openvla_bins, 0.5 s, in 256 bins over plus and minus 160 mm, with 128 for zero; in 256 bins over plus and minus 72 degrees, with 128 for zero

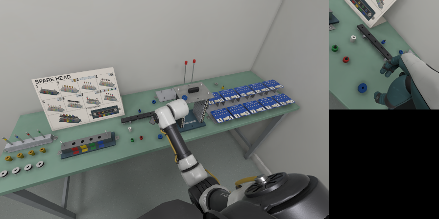R -17 78 782, 0 70 71, -53 -60 59, 43, tips 15 18 124, 23 75 125, 6 75 125, -10 40 66, -22 39 59. Base. Head -28 45. Camera 713, 0 -70 -71

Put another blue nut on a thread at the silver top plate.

122 157 146 128 111 111 113 128 128 128 128 128 128 128 128 128 128 128 128 128 128 128 128 128 128 128 128
